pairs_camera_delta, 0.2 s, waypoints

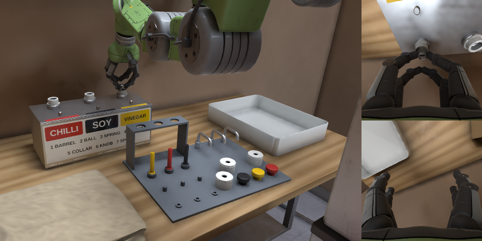R 58 -252 1232, -7 92 39, -97 2 -22, 126, tips 18 -74 147, 18 74 147, -18 74 147, -18 -74 147. L -199 -128 1055, -21 73 65, -89 12 -43, 13, tips 18 15 146, 18 -14 146, -18 -6 143, -18 6 144. Base. Camera 501, 6 -92 -39

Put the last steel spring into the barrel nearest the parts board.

R: position x=+0 y=+0 z=+0 | L: position x=+1 y=-1 z=+0 grip=+2 thumb thumb_x=+0 thumb_y=+1 thumb_z=+0 index index_x=+0 index_y=-1 index_z=+0 middle middle_x=+0 middle_y=-1 middle_z=+0 ring ring_x=+0 ring_y=+1 ring_z=+0 | base forward=+0 left=+0 turn_left=+0.0
